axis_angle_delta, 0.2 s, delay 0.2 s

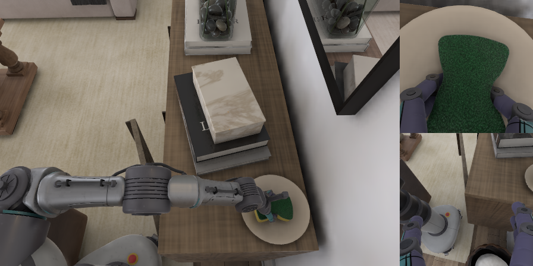R 298 -48 235, -20 71 -68, 95 30 3, 83, tips 0 -50 96, 8 49 97, -8 49 97. L 551 220 25, 57 4 -82, 7 -100 0, 26, tips 0 19 95, 8 -19 96, -8 -18 96. Camera 361 59 723, -2 49 -87, 100 2 -1

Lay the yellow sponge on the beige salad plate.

right position: 0.0 0.0 0.0
left position: 0.0 0.0 0.0; gripper: 7.4; thumb: 0.0 2.6 0.3; index: 0.0 -2.8 0.1; middle: 0.0 -3.0 0.2
